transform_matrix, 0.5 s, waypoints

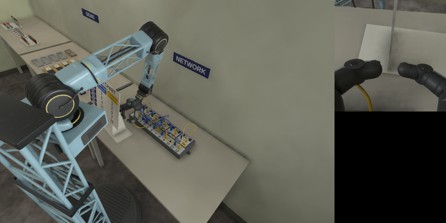R 487 35 86, -69 23 -69, 32 95 0, 21, tips 0 -24 158, 30 125 157, 0 21 160, -30 122 159. Base. Camera -250 -558 1050, 68 26 -69, 41 -91 6
matrix: -0.656 0.316 -0.686 0.487 0.219 0.949 0.227 0.035 0.723 -0.001 -0.691 0.086; gripper: 0.021; thumb: 0.000 -0.024 0.158; index: 0.030 0.125 0.157; middle: 0.000 0.021 0.160; ring: -0.030 0.122 0.159
base: 0.000 0.000 0.000

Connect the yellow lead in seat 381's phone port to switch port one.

matrix: -0.639 0.345 -0.687 0.455 0.233 0.939 0.254 0.046 0.733 0.002 -0.681 0.056; gripper: 0.017; thumb: 0.000 -0.022 0.158; index: 0.030 0.125 0.156; middle: 0.000 0.019 0.160; ring: -0.030 0.123 0.158
